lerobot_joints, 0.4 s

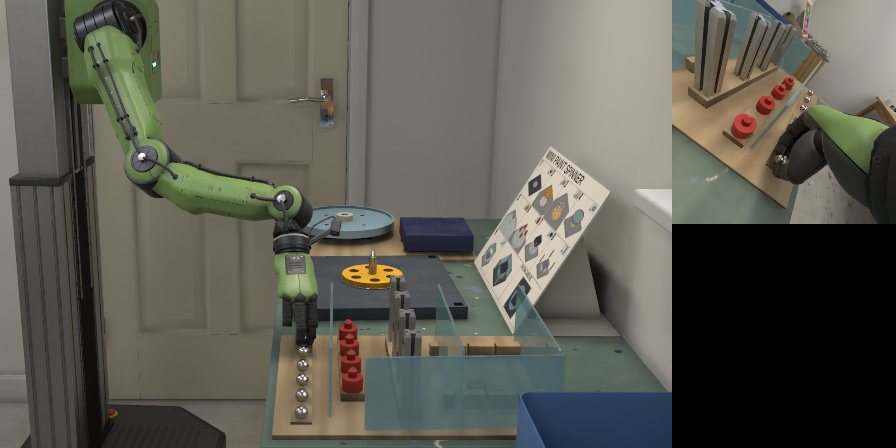R joints 24 38 56 -70 68, 497 -590 27, 0 0 -100, 16 -99 0, 14, tips 15 29 124, 24 57 125, 6 58 125, -10 41 60. Torso joints 734. Base. Camera 597 -2056 627, -3 96 -27, 100 4 1
{"j1.pos": 24.0, "j2.pos": 37.7, "j3.pos": 56.4, "j4.pos": -70.0, "j5.pos": 68.3, "grip.pos": 14, "thumb_x.pos": 14.7, "thumb_y.pos": 29.3, "thumb_z.pos": 124.3, "index_x.pos": 23.6, "index_y.pos": 57.5, "index_z.pos": 125.4, "middle_x.pos": 5.8, "middle_y.pos": 58.3, "middle_z.pos": 124.9, "ring_x.pos": -9.8, "ring_y.pos": 41.2, "ring_z.pos": 60.5, "t1.pos": 734.5, "forward.pos": 0.0, "left.pos": 0.0, "turn_left.pos": 0.0}

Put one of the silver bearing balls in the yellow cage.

{"j1.pos": 25.9, "j2.pos": 39.7, "j3.pos": 63.6, "j4.pos": -82.8, "j5.pos": 72.3, "grip.pos": 0, "thumb_x.pos": 15.0, "thumb_y.pos": 34.3, "thumb_z.pos": 123.3, "index_x.pos": 22.8, "index_y.pos": 53.8, "index_z.pos": 124.2, "middle_x.pos": 5.8, "middle_y.pos": 56.1, "middle_z.pos": 124.0, "ring_x.pos": -9.8, "ring_y.pos": 41.4, "ring_z.pos": 60.4, "t1.pos": 734.5, "forward.pos": 0.0, "left.pos": 0.0, "turn_left.pos": 0.0}
